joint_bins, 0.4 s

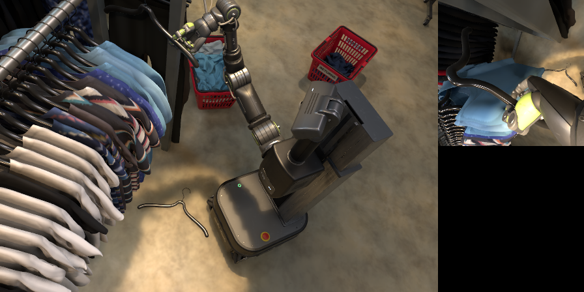R joints 153 74 103 68 89 107 -30, 376 -443 1029, 95 30 6, 15 -27 -95, 5, tips 19 34 98, 22 61 97, 7 50 61, -12 48 55, -26 46 51. Torso joints 373. Camera 716 322 1812, -35 -39 -85, -89 42 18

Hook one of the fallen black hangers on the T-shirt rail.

129 127 128 127 128 128 127 0 128 128 128 128 128 128 128 128 128 128 128 128 128 128 128 155
